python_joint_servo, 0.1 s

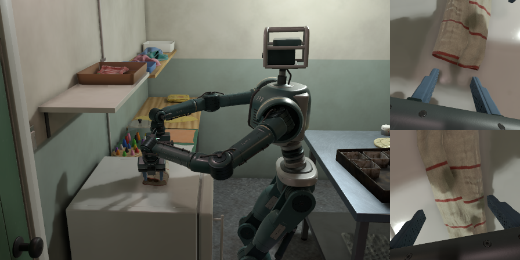R joints 85 -11 -89 34 -94 87 126, 574 47 78, 0 0 -100, 99 16 0, 108. L joints 60 42 -57 73 91 -79 -59, 562 219 60, 7 -49 -87, -99 -15 0, 56. Torso joints 407. Base. Camera 203 1672 773, 12 -94 -32, -99 -12 0
right.servo_j([1.477, -0.188, -1.553, 0.598, -1.648, 1.515, 2.195])
right.gripper.move(0.108)
left.servo_j([1.054, 0.737, -0.989, 1.282, 1.589, -1.383, -1.024])
left.gripper.move(0.056)
torso.move(0.407)
base.move(0.000, 0.000, 0.000)

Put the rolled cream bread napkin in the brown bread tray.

right.servo_j([1.474, -0.191, -1.553, 0.590, -1.649, 1.511, 2.190])
